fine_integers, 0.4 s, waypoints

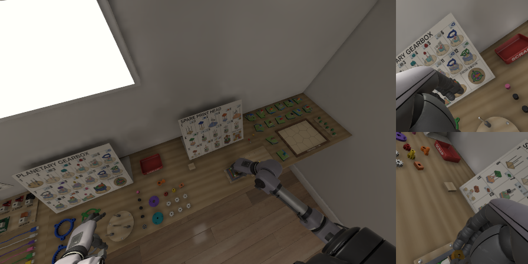R 319 -334 106, -1 0 -100, 87 49 -1, 10, tips 15 34 124, 22 59 125, 5 59 126, -12 41 58, -27 38 53. L 369 319 220, 0 0 -100, -100 0 0, 96, tips 15 12 123, 26 -105 124, 5 -106 125, -16 -106 122, -40 -102 103. Base. Head -28 58. Camera 221 -32 910, 47 -25 -85, -47 -88 0
31940,-33419,10645,-15791,-26996,49,1013,1458,3379,12404,2153,5932,12524,500,5851,12553,-1158,4115,5759,-2730,3823,5320,36918,31896,21970,22204,-22206,11,9600,1503,1198,12309,2592,-10543,12443,500,-10620,12530,-1612,-10633,12168,-3973,-10203,10318,0,0,0,-4879,10125

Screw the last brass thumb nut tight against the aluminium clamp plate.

31976,-33319,10593,-22461,-21916,35,0,1614,4552,12072,2157,5373,12339,500,5242,12314,-1164,4355,5544,-2740,3963,5104,36933,31951,21992,22215,-22216,1,9600,1500,1194,12310,2592,-10540,12445,500,-10616,12531,-1611,-10632,12169,-3972,-10201,10319,6,-3,3,-4874,10126
